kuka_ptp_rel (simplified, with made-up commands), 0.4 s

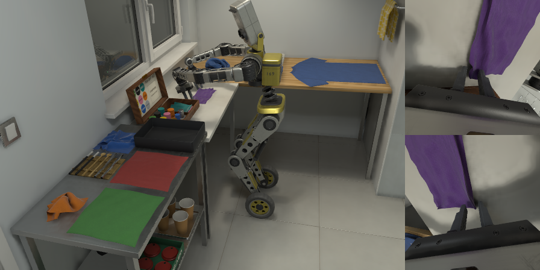R joints 83 34 -97 64 100 -96 -60, 486 -243 22, -35 0 -94, 94 0 -35, 26. L joints 80 -2 -91 43 98 -97 -45, 487 7 23, -34 0 -94, -94 0 34, 26. Torso joints 357. Base. Camera -233 2149 959, 25 -84 -48, -96 -26 -5

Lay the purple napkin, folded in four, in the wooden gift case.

R: PTP_REL {A1 0.44, A2 -1.94, A3 0.55, A4 -4.11, A5 -0.44, A6 -0.49, A7 -2.10}
L: PTP_REL {A1 0.73, A2 -2.80, A3 0.22, A4 -6.27, A5 -0.68, A6 -0.54, A7 -3.47}
